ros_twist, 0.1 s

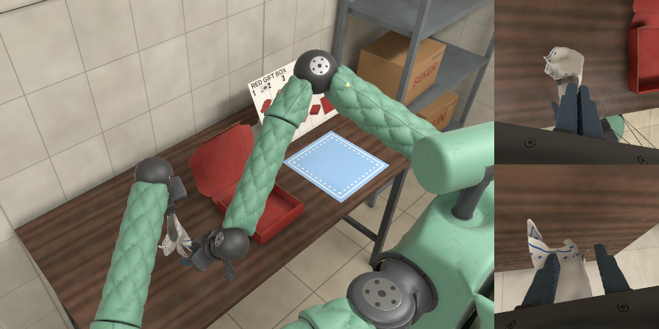R 598 356 142, 68 20 -71, -29 96 0, 42. L 658 360 293, 22 -24 -94, -32 -93 16, 2. Base. Camera -81 777 1214, 53 -51 -68, -70 -72 0

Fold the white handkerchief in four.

right_twist: {linear: {x: 0.000, y: 0.000, z: 0.000}, angular: {x: 0.00, y: 0.00, z: 0.00}}
right_gripper: {position: 0.020}
left_twist: {linear: {x: 0.000, y: 0.000, z: 0.000}, angular: {x: 0.00, y: 0.00, z: 0.00}}
left_gripper: {position: 0.005}
cmd_vel: {linear: {x: 0.000, y: 0.000}, angular: {z: 0.00}}
